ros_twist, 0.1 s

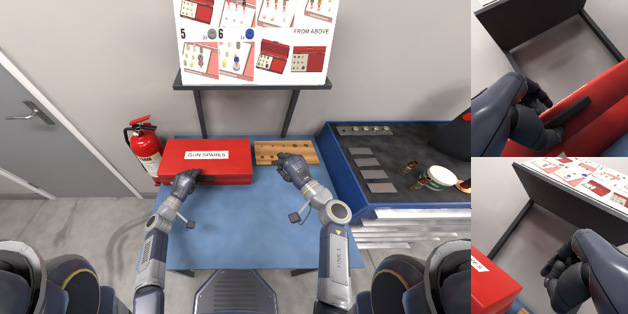R 471 -139 1072, 71 42 -57, 49 29 82, 0, tips 21 44 80, 18 47 124, 6 43 74, -10 40 66, -23 39 60. L 498 154 940, 78 -36 -52, -48 21 -85, 20, tips 15 -22 124, 15 -71 126, 7 -44 74, -10 -40 66, -21 -39 60. Base. Head 0 52. Camera 107 0 1572, 62 0 -79, 0 -100 0

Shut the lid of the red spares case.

right_twist: {linear: {x: 0.000, y: 0.000, z: 0.000}, angular: {x: 0.00, y: 0.00, z: 0.00}}
right_gripper: {position: 0.000}
right_thumb: {thumb_x: 0.000, thumb_y: 0.000, thumb_z: 0.000}
right_index: {index_x: 0.000, index_y: 0.000, index_z: 0.000}
right_middle: {middle_x: 0.000, middle_y: 0.000, middle_z: 0.000}
right_ring: {ring_x: 0.000, ring_y: 0.000, ring_z: 0.000}
right_little: {little_x: 0.000, little_y: 0.000, little_z: 0.000}
left_twist: {linear: {x: 0.002, y: 0.000, z: -0.014}, angular: {x: 0.00, y: 0.00, z: 0.00}}
left_gripper: {position: 0.017}
left_thumb: {thumb_x: 0.000, thumb_y: 0.000, thumb_z: 0.000}
left_index: {index_x: 0.000, index_y: 0.000, index_z: 0.000}
left_middle: {middle_x: 0.000, middle_y: 0.000, middle_z: 0.000}
left_ring: {ring_x: 0.000, ring_y: 0.000, ring_z: 0.000}
left_little: {little_x: 0.000, little_y: 0.000, little_z: 0.000}
cmd_vel: {linear: {x: 0.000, y: 0.000}, angular: {z: 0.00}}
head: {pan: 0.00, tilt: 0.00}
